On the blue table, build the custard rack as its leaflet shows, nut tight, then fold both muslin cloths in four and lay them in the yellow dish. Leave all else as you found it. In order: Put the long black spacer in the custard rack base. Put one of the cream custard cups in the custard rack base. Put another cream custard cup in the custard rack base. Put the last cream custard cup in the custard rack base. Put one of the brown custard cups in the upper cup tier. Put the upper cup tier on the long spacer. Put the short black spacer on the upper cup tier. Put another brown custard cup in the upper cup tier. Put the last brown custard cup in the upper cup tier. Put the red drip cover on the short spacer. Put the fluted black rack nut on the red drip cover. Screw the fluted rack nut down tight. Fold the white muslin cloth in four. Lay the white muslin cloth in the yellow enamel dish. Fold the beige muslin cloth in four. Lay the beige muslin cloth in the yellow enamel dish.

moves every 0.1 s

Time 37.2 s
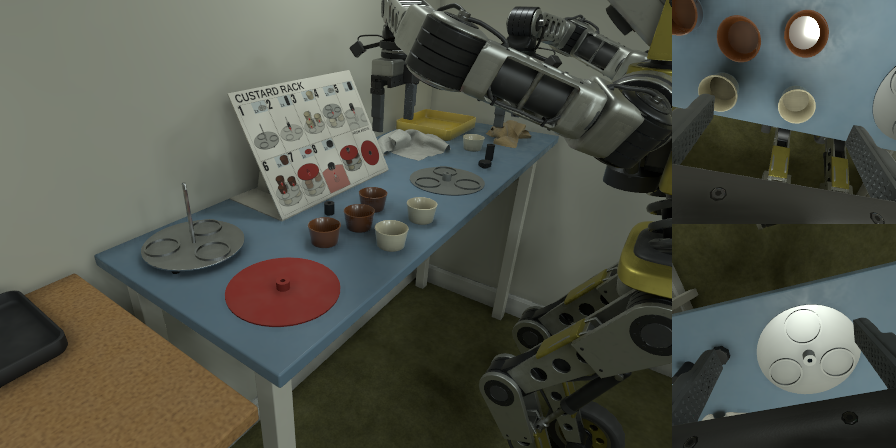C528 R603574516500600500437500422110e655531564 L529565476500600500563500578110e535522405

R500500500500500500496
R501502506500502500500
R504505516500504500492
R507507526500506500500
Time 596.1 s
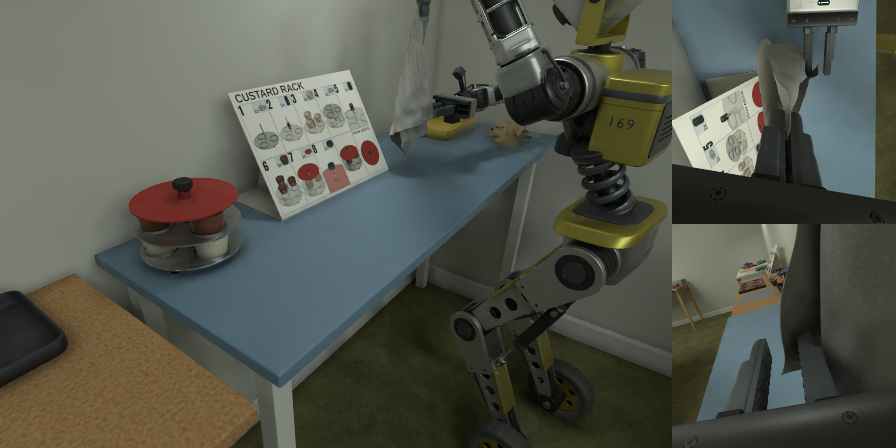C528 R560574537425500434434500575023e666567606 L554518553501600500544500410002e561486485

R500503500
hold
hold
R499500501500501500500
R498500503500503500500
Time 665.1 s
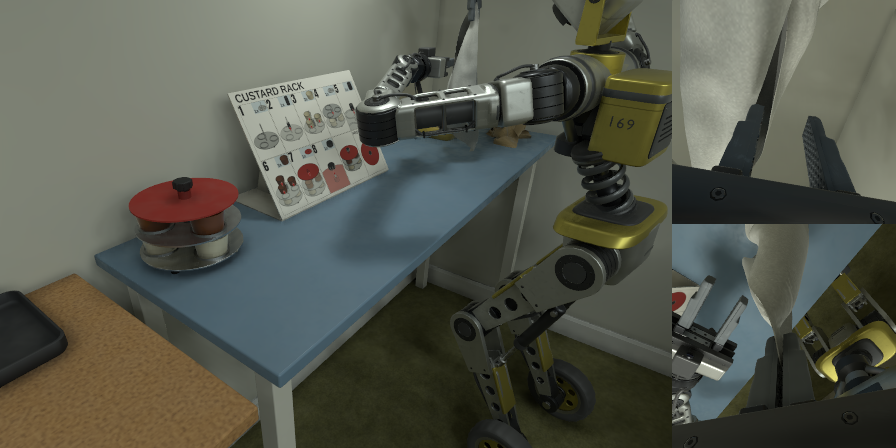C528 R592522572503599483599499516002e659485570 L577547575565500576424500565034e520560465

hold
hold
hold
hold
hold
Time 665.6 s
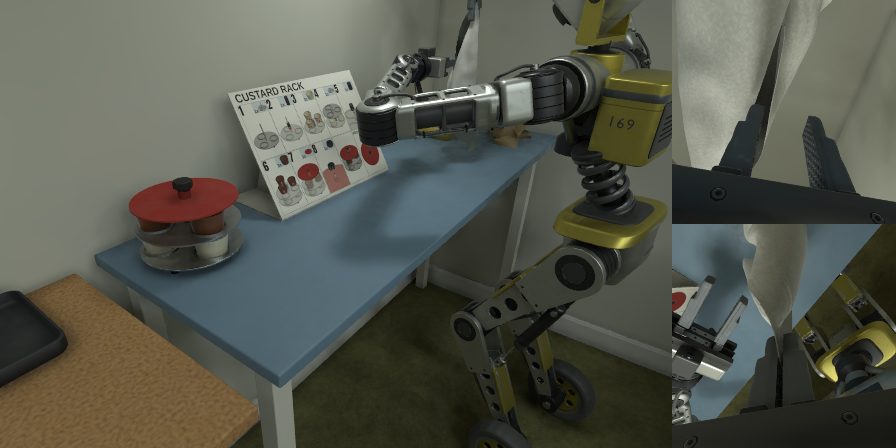C528 R592522572503599483599499516002e659485570 L577547575565500576424500565034e520560465

hold
hold
hold
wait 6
L500499501500502500500
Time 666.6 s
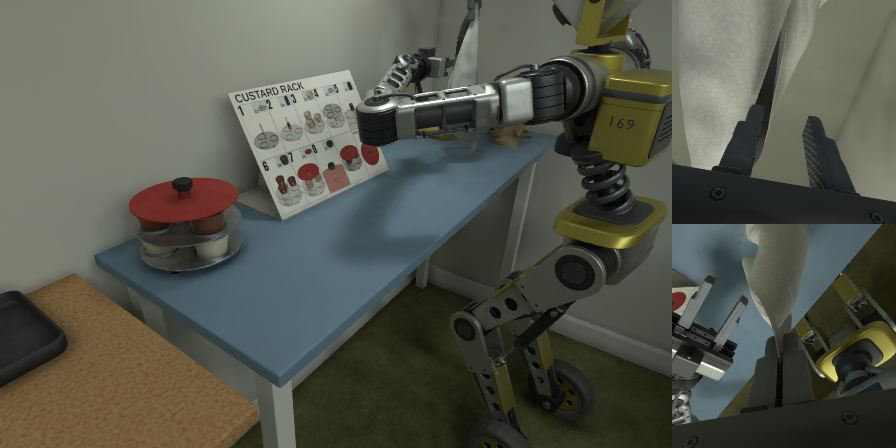C528 R592522572503599483599499516002e659485570 L577547575565500576424500565034e520560465

L501499502500505500500
L501499504500507500500
L501498504501507500500
L502498504500508500500
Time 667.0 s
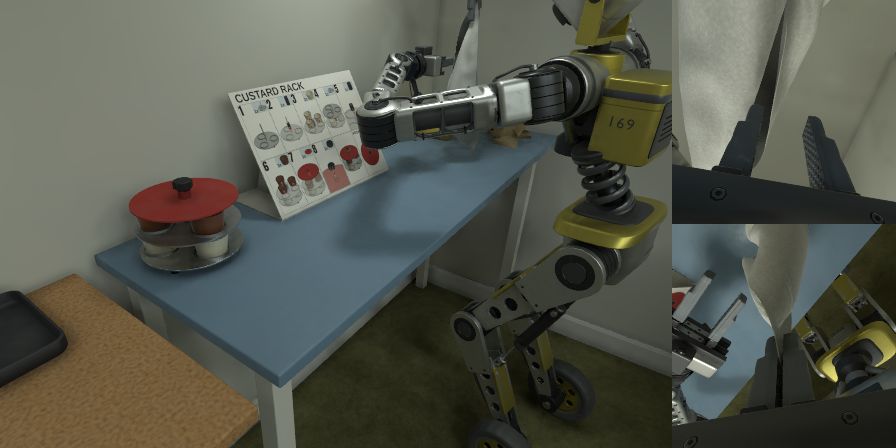C528 R592522572503599483599499516002e659485570 L577547576573500569431500573034e521563469

L502498504500508500500
L503499505500506500500
L504499505500505500500
L506499506
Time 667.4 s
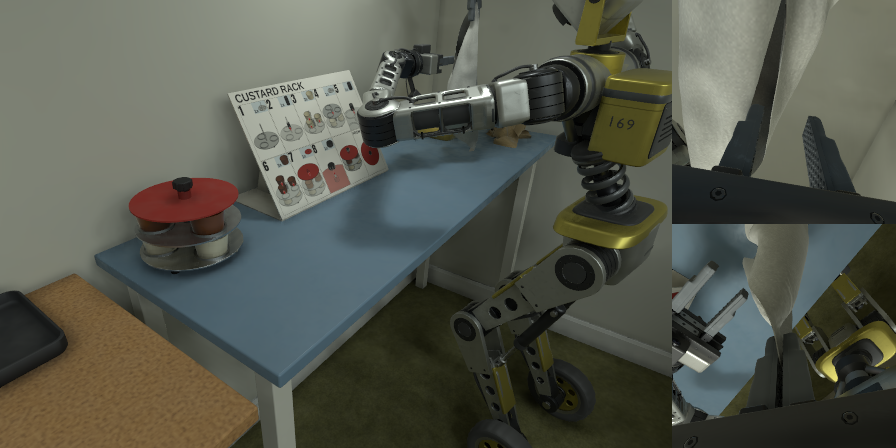C528 R592522572503599483599499516002e659485570 L578546578578500562438500578034e522564475

L508499507
L508500507500500500500
L508500507
L508500507
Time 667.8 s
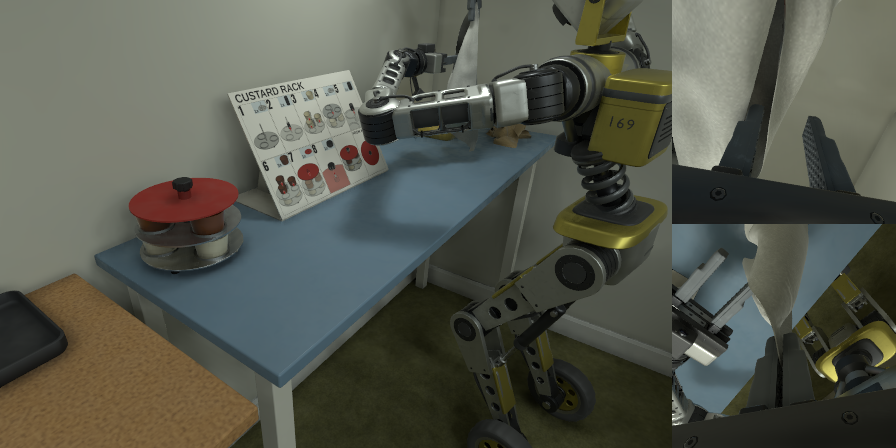C528 R592522572503599483599499516002e659485570 L582546582579500561439500579034e523564479

L509500507
L508500506
L506500505
L505500504
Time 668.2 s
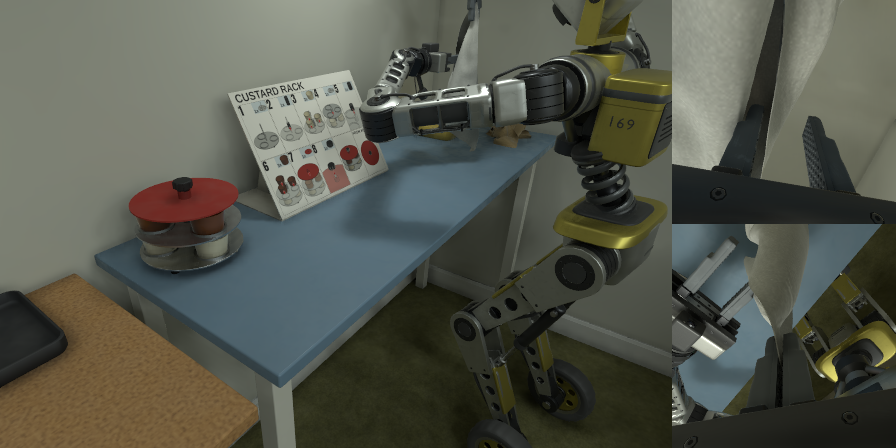C528 R592522572503599483599499516002e659485570 L586546584579500561439500579034e524563482

L504500503
hold
hold
hold
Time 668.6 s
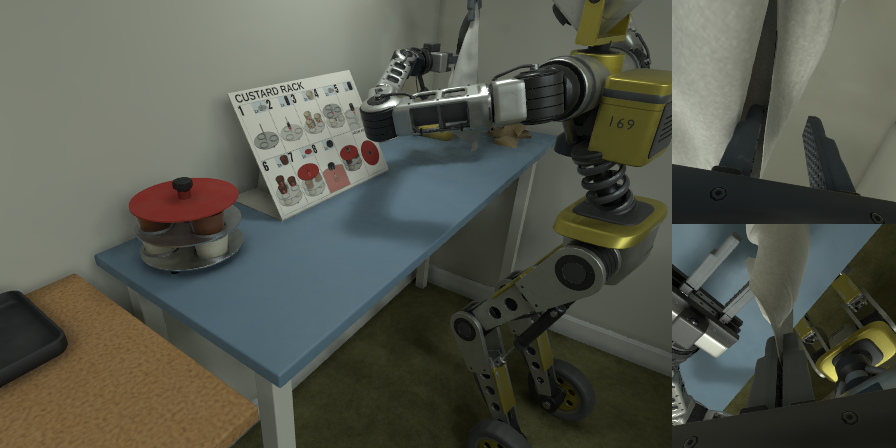C528 R592522572503599483599499516002e659485570 L586546585579500561439500579034e524563483

hold
hold
hold
hold
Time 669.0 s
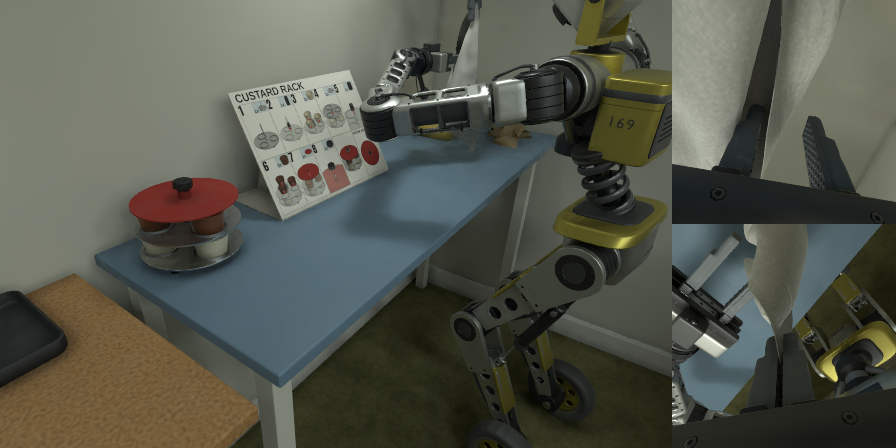C528 R592522572503599483599499516002e659485570 L586546585579500561439500579034e524563483

hold
hold
hold
hold
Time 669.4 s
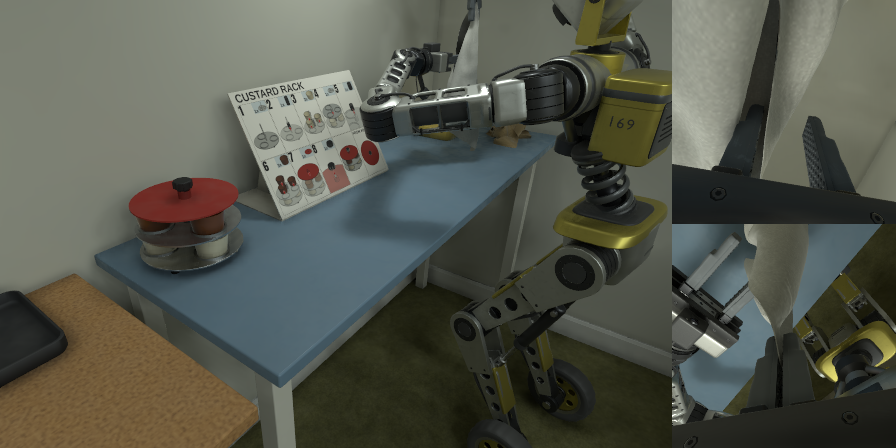C528 R592522572503599483599499516002e659485570 L586546585579500561439500579034e524563483

hold
hold
hold
hold
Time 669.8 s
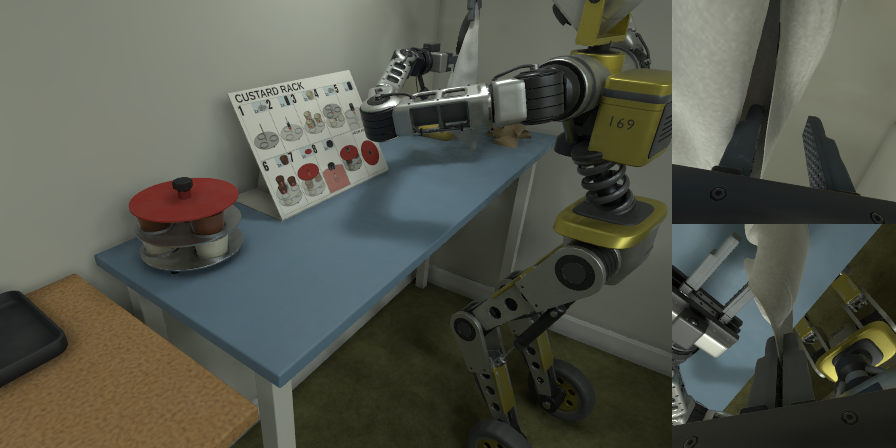C528 R592522572503599483599499516002e659485570 L586546585579500561439500579034e524563483

hold
hold
hold
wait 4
L502501502500499500500
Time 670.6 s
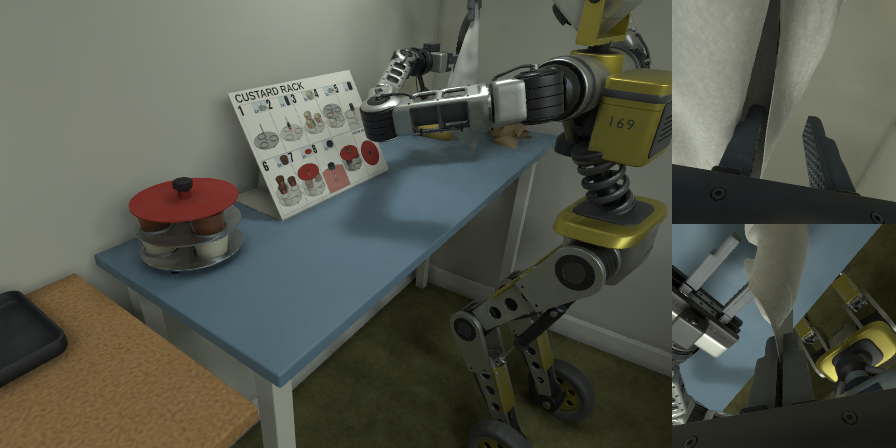C528 R592522572503599483599499516002e659485570 L586546585579500561439500579034e524563483

L504502505500498500500
L506502507500498500500
L506502508500497500500
L505504508500496500500
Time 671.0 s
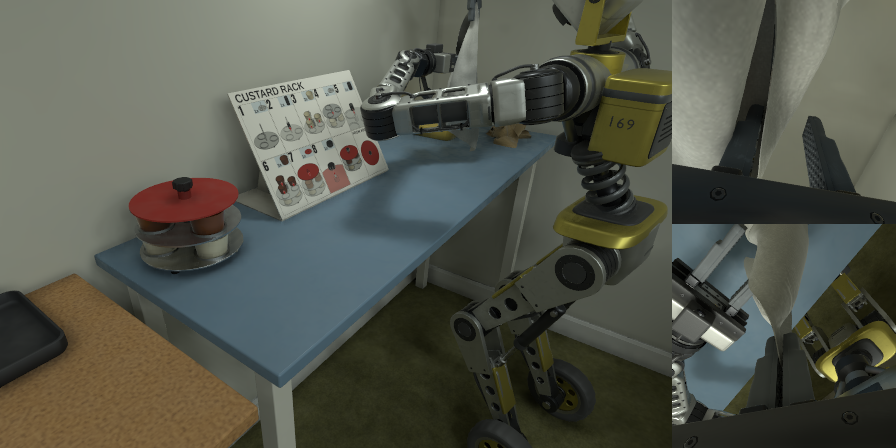C528 R592522572503599483599499516002e659485570 L588547588577500564436500577034e525563485

L504507507500496500500
L502510505500497500500
L501511503500497500500
L500511502500497500500
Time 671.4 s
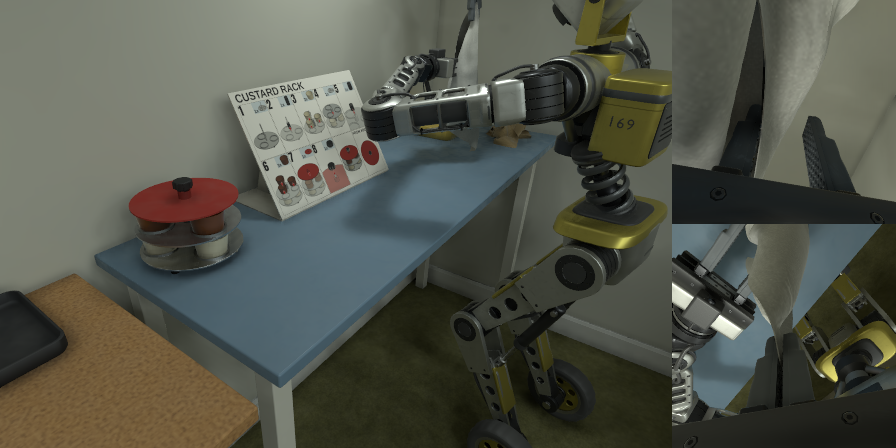C528 R592522572503599483599499516002e659485570 L590551590573500568432500573034e525564486

L499512501500497500500
L499512501500497500500
L500511501500497500500
L500511501500497500500
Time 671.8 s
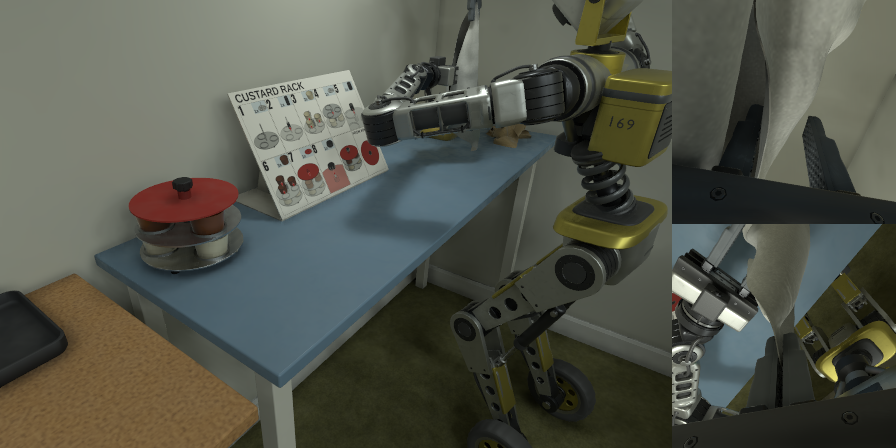C528 R592522572503599483599499516002e659485570 L589556590570500571429500570034e525567485

L500512501500497500500
L500512501
L500512501
L500511501
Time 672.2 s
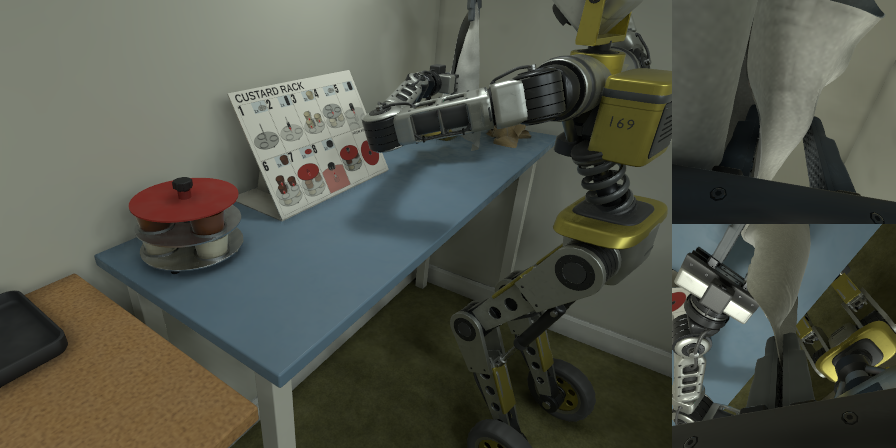C528 R592522572503599483599499516002e659485570 L589561591568500573427500568034e526570484

L501511500
L501511500
L501511500
L501510500
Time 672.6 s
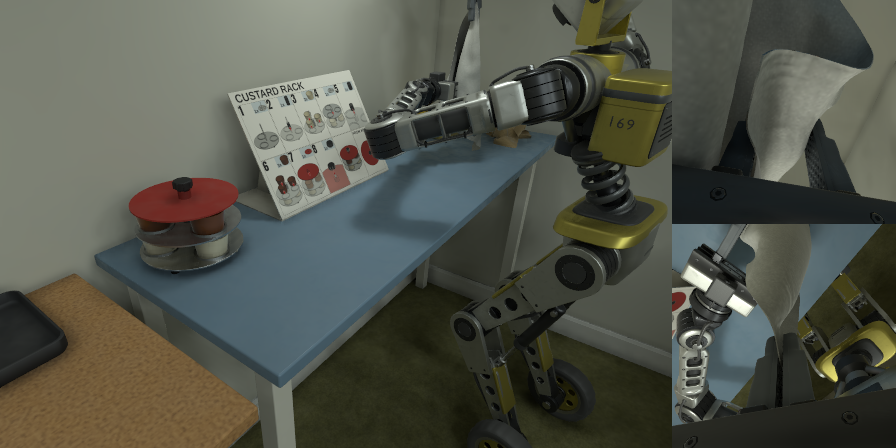C528 R592522572503599483599499516002e659485570 L590566591568500573427500568034e527574483

L501509500
L500507500
L500505500
hold
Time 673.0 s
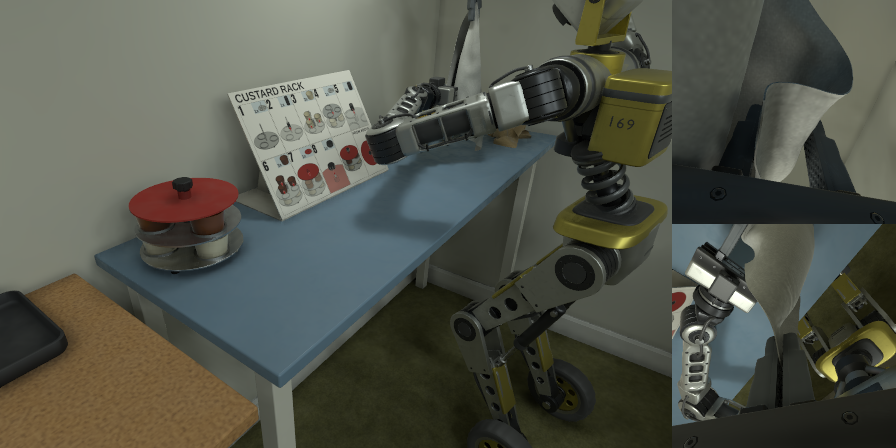C528 R592522572503599483599499516002e659485570 L590569591568500573427500568034e528576483

hold
hold
hold
hold
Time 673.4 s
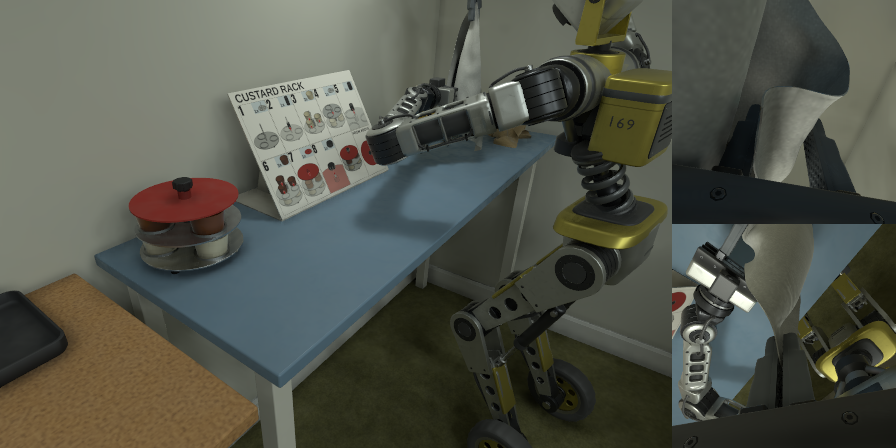C528 R592522572503599483599499516002e659485570 L590569591568500573427500568034e528576483

hold
hold
hold
L499502499500500500497
L498504498
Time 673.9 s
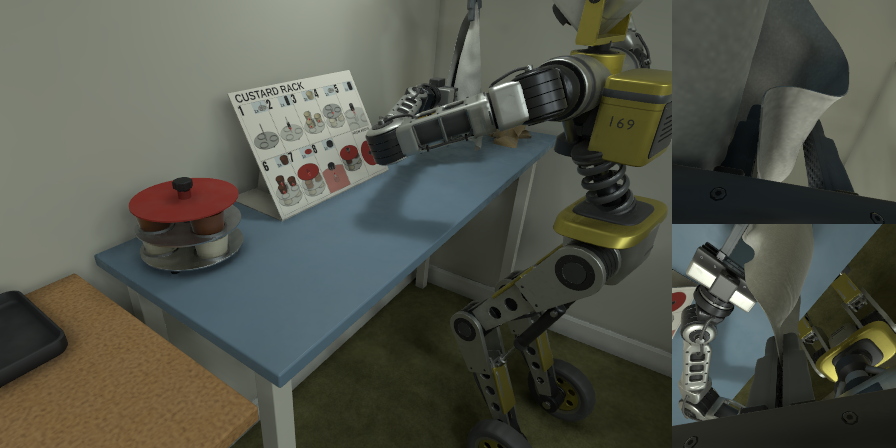C528 R592522572503599483599499516002e659485570 L590570591568500573427500568031e528577483

L497506497
L497506496
L497507496
L497507496500500501497
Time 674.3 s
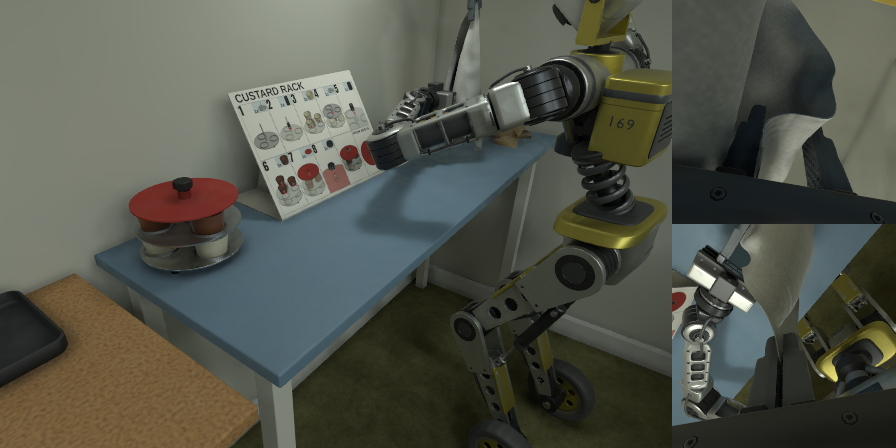C528 R592522572503599483599499516002e659485570 L589572589568500573427500568031e529579481

L497507496
L497506497
L498504498
L499502499
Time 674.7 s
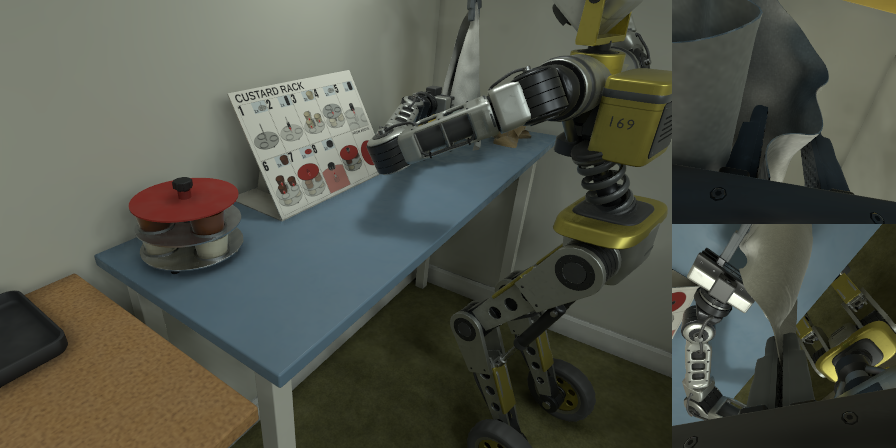C528 R592522572503599483599499516002e659485570 L587575588568500573427499568028e529580479

L500501499
L500500500500500500503
L500500500
hold
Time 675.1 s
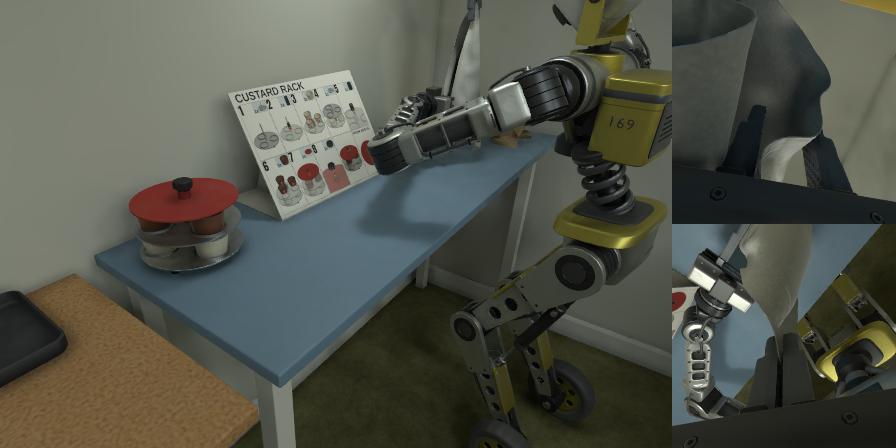C528 R592522572503599483599499516002e659485570 L587575588568500573427499568031e529581479

L500500500500500500497
hold
hold
hold
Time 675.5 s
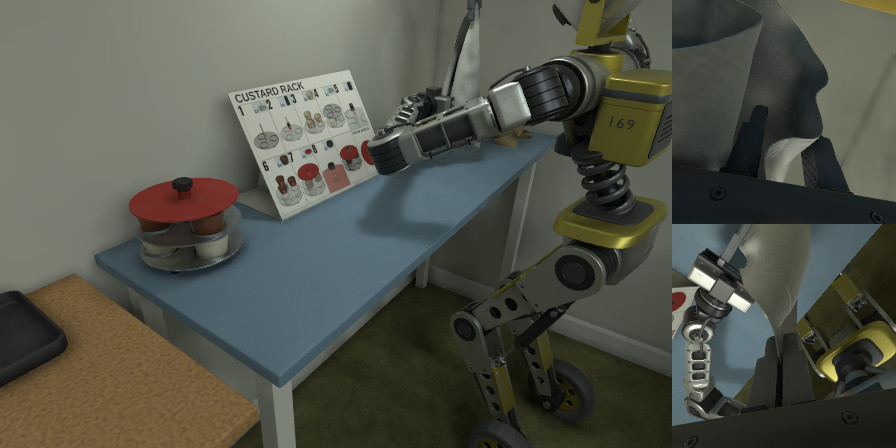C528 R592522572503599483599499516002e659485570 L587575588568500573427499568028e529581479

hold
hold
L500500500500500500503
hold
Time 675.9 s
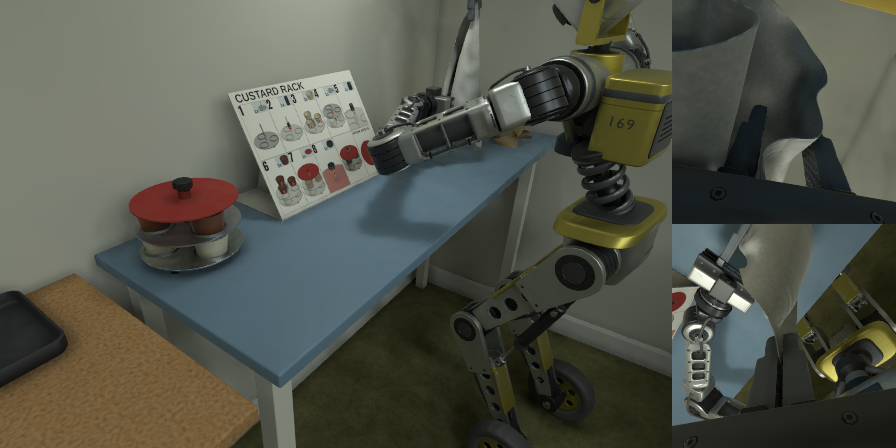C528 R592522572503599483599499516002e659485570 L587575588568500573427499568031e529581479

L500500500500500500497
hold
hold
hold
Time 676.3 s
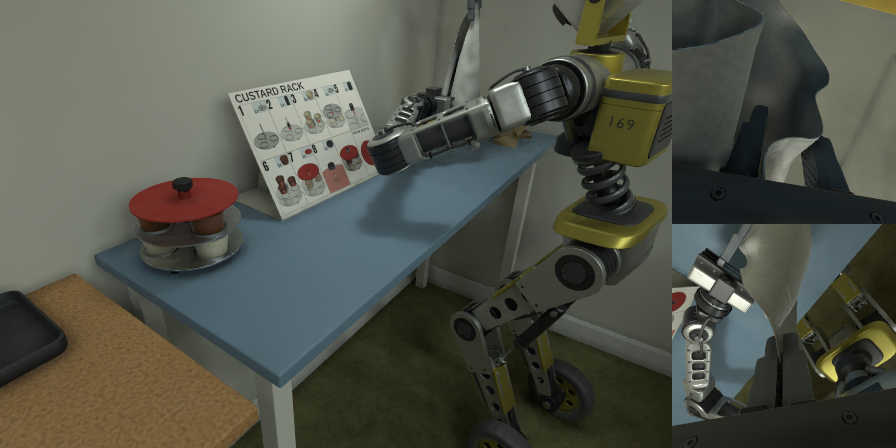C528 R592522572503599483599499516002e659485570 L587575588568500573427499568028e529581479

hold
hold
L500500500500500500503
hold
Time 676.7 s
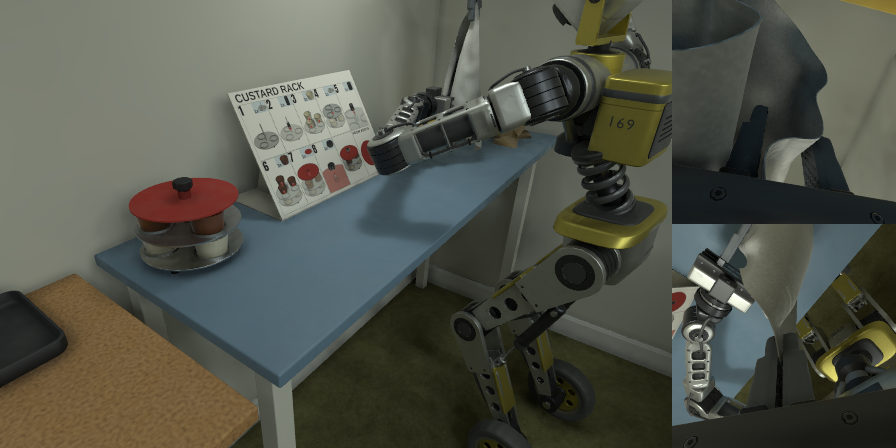C528 R592522572503599483599499516002e659485570 L587575588568500573427499568030e529581479

hold
L500500500500500500497
hold
hold
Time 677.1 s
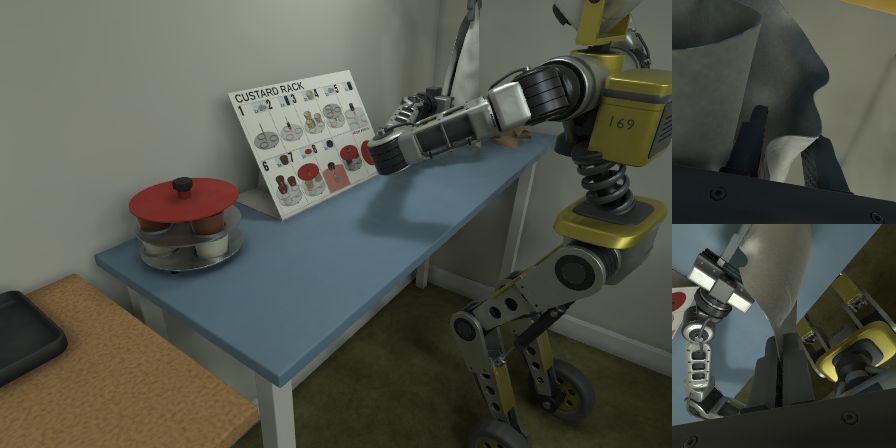C528 R592522572503599483599499516002e659485570 L587575588568500573427499568028e529581479

hold
hold
hold
L500500500500500500503
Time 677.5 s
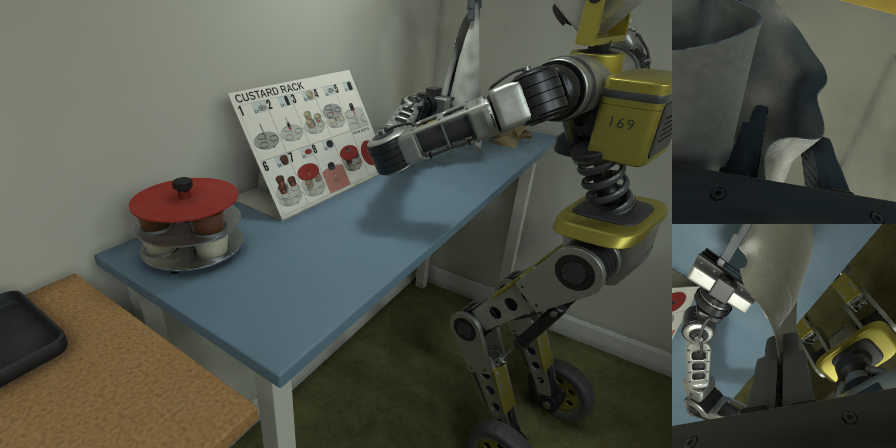C528 R592522572503599483599499516002e659485570 L587575588568500573427499568028e529581479

hold
hold
L500500500500500500497
hold
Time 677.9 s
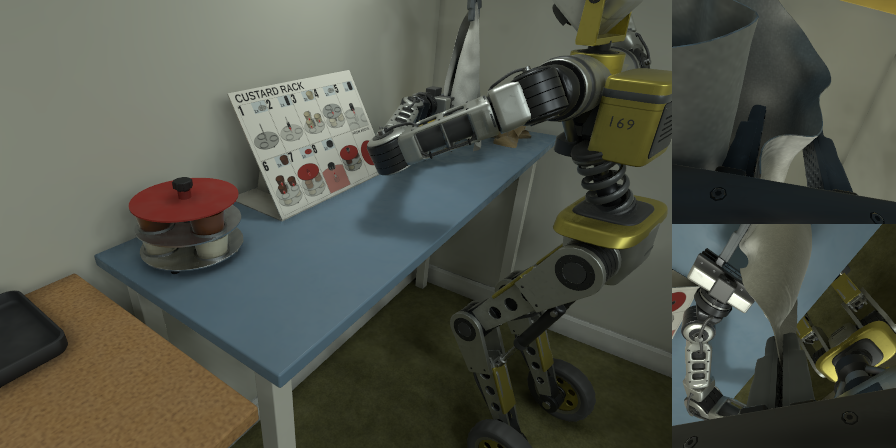C528 R592522572503599483599499516002e659485570 L587575588568500573427499568031e529581479

hold
hold
hold
hold
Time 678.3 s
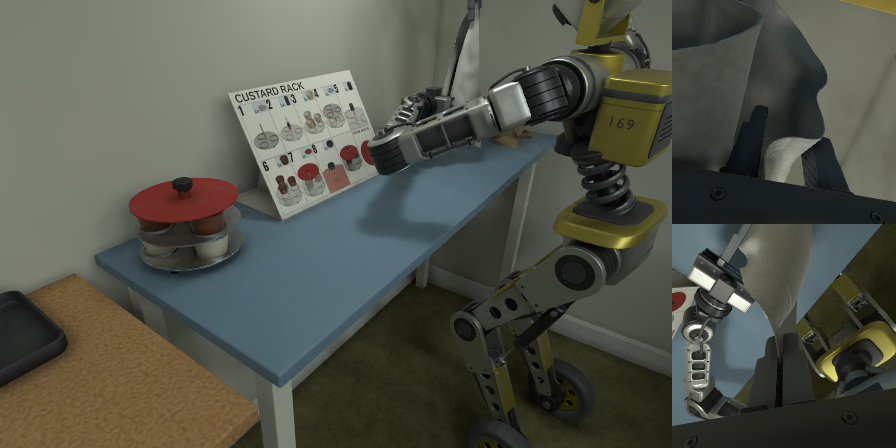C528 R592522572503599483599499516002e659485570 L587575588568500573427499568028e529581479

L500500500500500500503
hold
L499500499
L498501497500500500497
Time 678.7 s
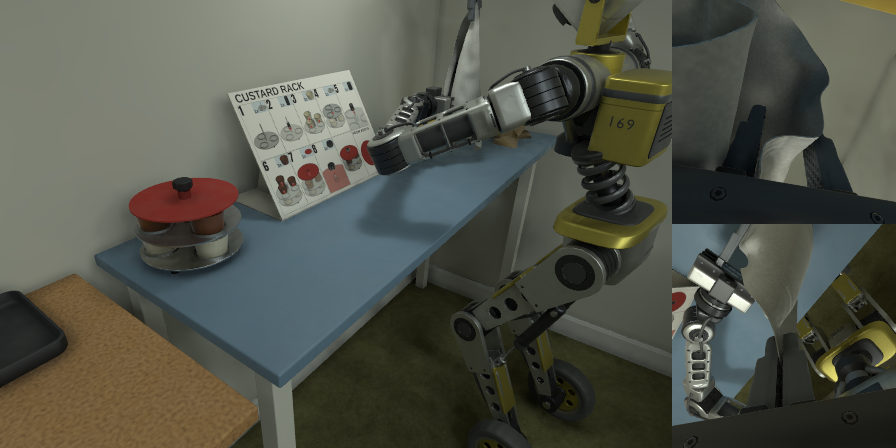C528 R592522572503599483599499516002e659485570 L587575588568500573427499568031e529581478

L496501495
L494501492500500499500e497497491
L493500491e497498489
L493500491
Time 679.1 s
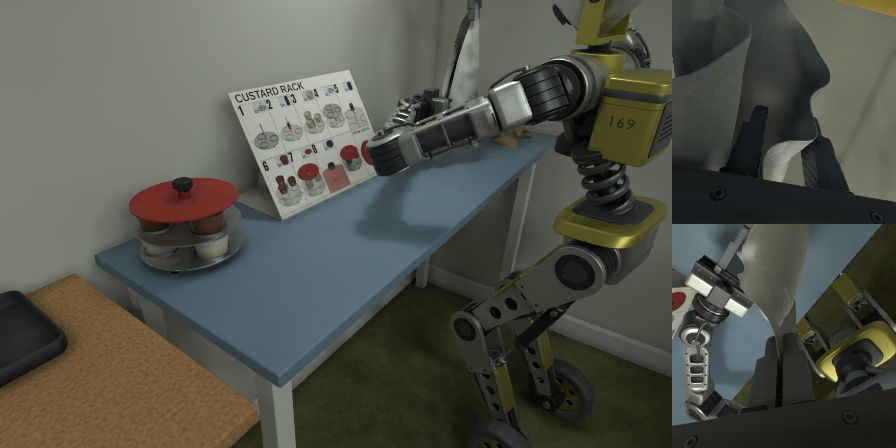C528 R592522572503599483599499516002e659485570 L585575584568500573427500568028e528580475

L494501492
L496501494500500500503
L497501496
hold
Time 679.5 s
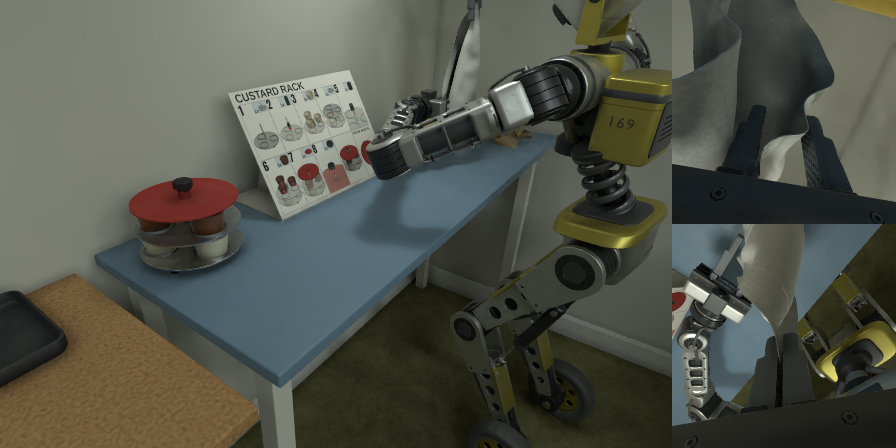C528 R592522572503599483599499516002e659485570 L583576582568500573427500568031e527581472

hold
L500499500500500500497
hold
L500500500
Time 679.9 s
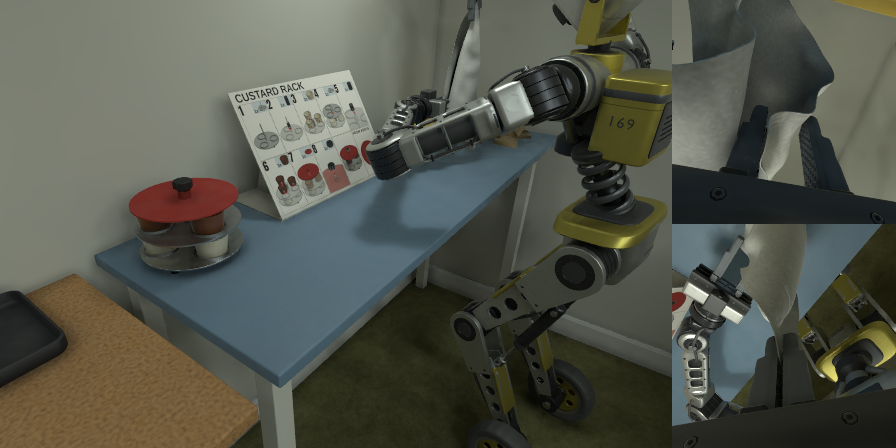C528 R592522572503599483599499516002e659485570 L583576582568500573427500568028e527580471

hold
hold
hold
L500500500500500500503
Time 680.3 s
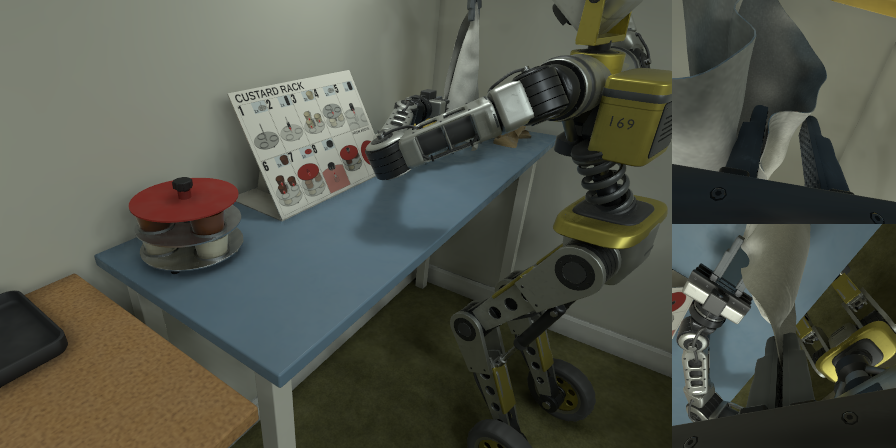C528 R592522572503599483599499516002e659485570 L583576582568500573427500568028e527581471

hold
hold
L500500500500500500497
hold
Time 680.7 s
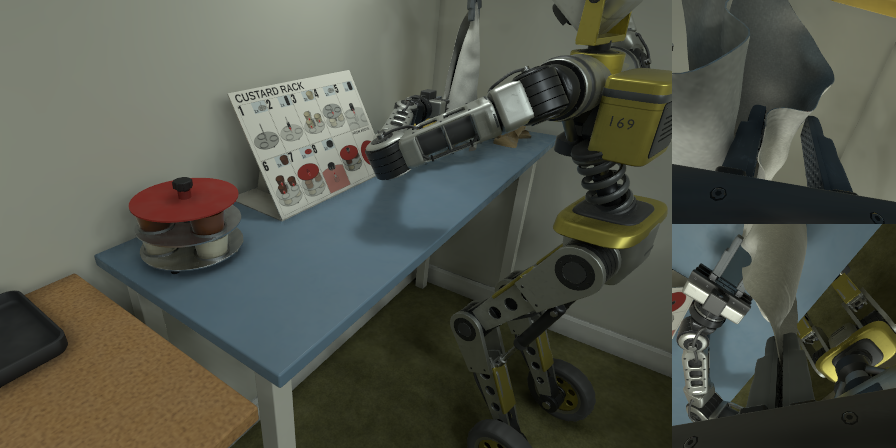C528 R592522572503599483599499516002e659485570 L583576582568500573427500568029e527581471

hold
hold
hold
hold
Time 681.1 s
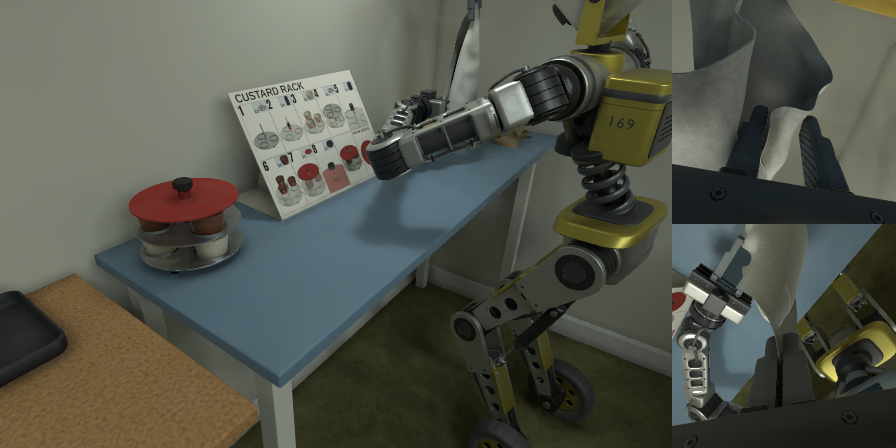C528 R592522572503599483599499516002e659485570 L583576582568500573427500568028e527581471

hold
L500500500500500500503
hold
hold
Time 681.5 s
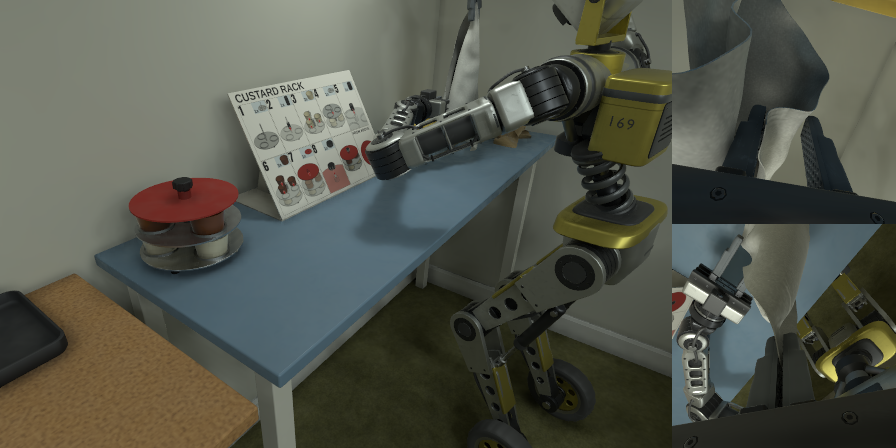C528 R592522572503599483599499516002e659485570 L583576582568500573427500568031e527581471

hold
L500500500500500500497
hold
hold
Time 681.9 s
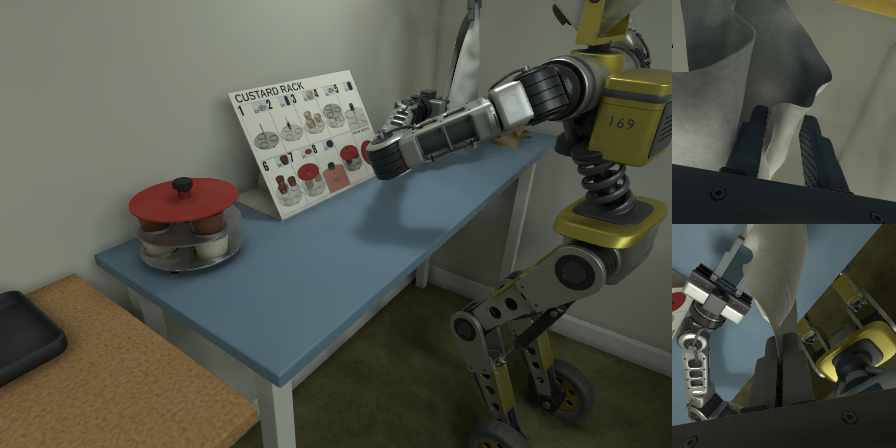C528 R592522572503599483599499516002e659485570 L583576582568500573427500568028e527581471

hold
hold
hold
hold
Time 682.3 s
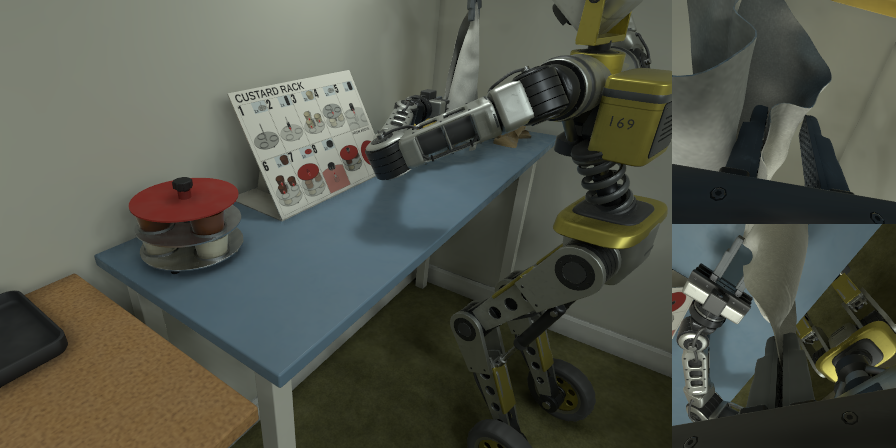C528 R592522572503599483599499516002e659485570 L583576582568500573427500568028e527581471

L500500500500500500503
hold
L501501500
L501503501500500500497
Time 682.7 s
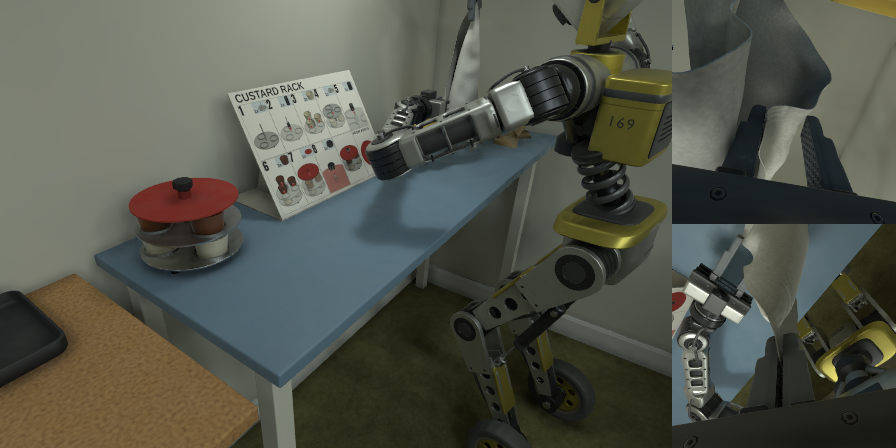C528 R592522572503599483599499516002e659485570 L583576582568500573427500568031e527581471

L502504501
L501503501
hold
hold
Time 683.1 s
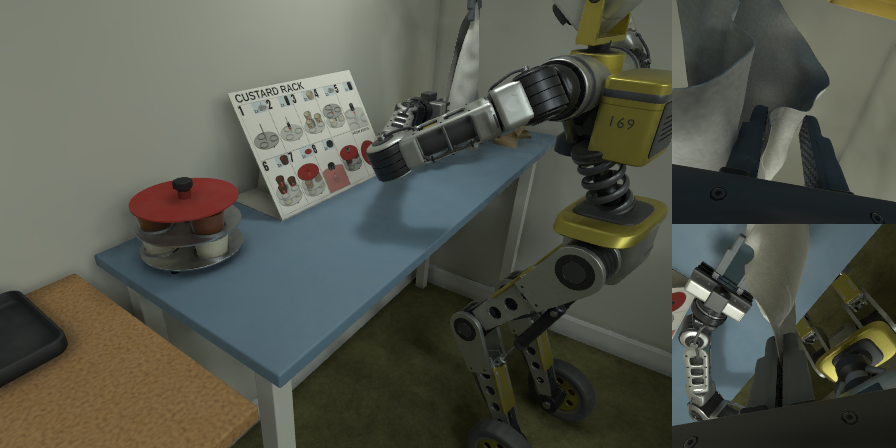C528 R592522572503599483599499516002e659485570 L583577582568500573427500568028e528581472

hold
hold
hold
L500500500500500500490
L500500500500500500490
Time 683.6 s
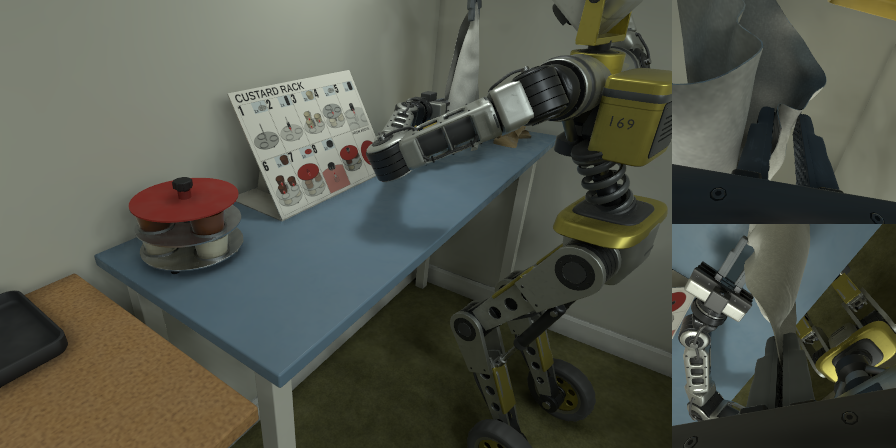C528 R592522572503599483599499516002e659485570 L583577582568500573427500568018e528581472

L500500500500500500491
L500500500500500500491
L500500500500500500494
L500500500500500500494
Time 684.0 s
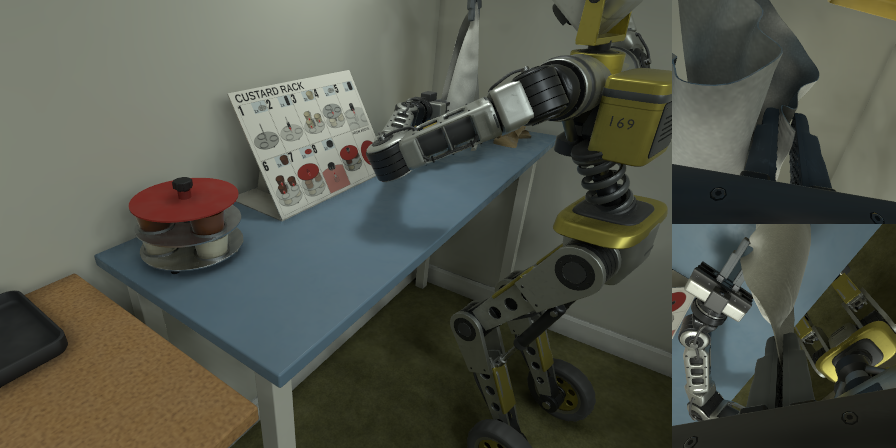C528 R592522572503599483599499516002e659485570 L583577582568500573427500568011e528581472

L500500500500500500495
L500500500500500500494
L500500500500500500494
hold
hold
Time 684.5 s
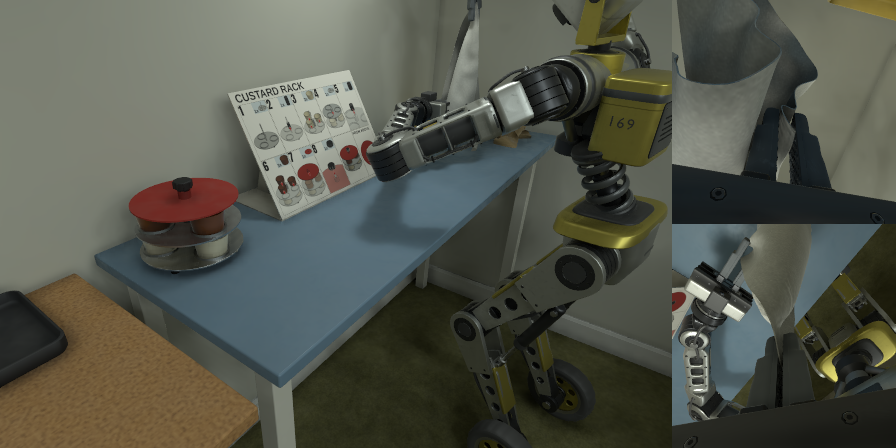C528 R592522572503599483599499516002e659485570 L583577582568500573427500568011e528581472

hold
hold
hold
hold
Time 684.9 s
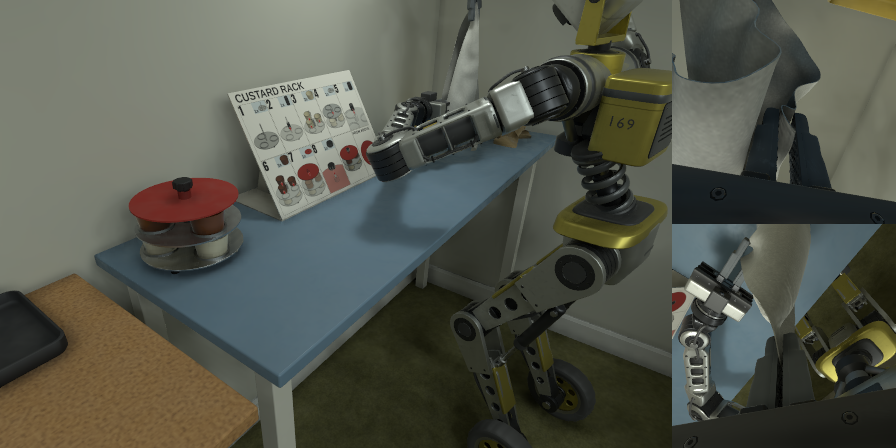C528 R592522572503599483599499516002e659485570 L583577582568500573427500568011e528581472

R500501502500494501500 L498498497498499501500
R500502504501488502500 L495496495497499503500
R500502505501486502500 L493495494496499504500
R499502505501486501500 L493495494496499504500
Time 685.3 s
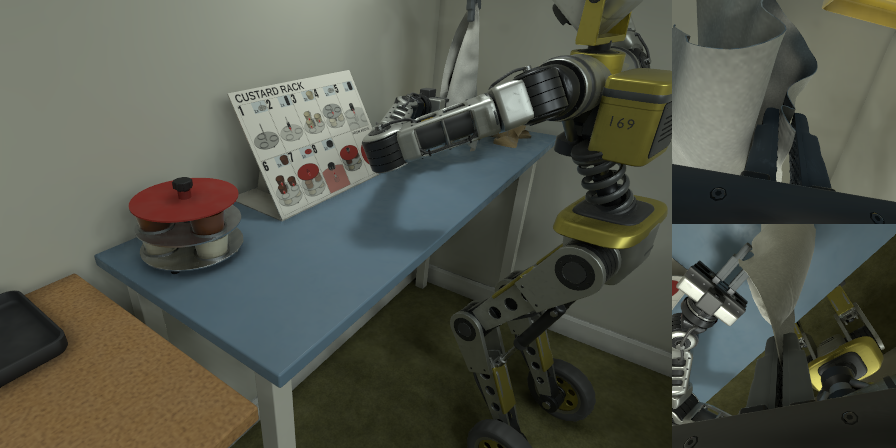C528 R592522574504599485595502532002e659486572 L581575580567506574426500567011e525576470

R499502505501486501500 L494495494496499504500
R499502504500485502500 L494495494497500504500
R500502505500485502500 L493494494497500504500
R500502505501486501500 L493494494496499503500
